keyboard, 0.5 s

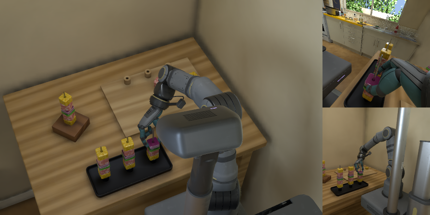R -4 1251 841, 20 87 -46, -91 0 -41, 19, tips 13 17 104, 13 59 105, 6 38 52. Base. Camera 1368, 1 79 62, 100 -2 0

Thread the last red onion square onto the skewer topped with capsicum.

> f1 x14 thumb -1 -6 1 index -1 6 1
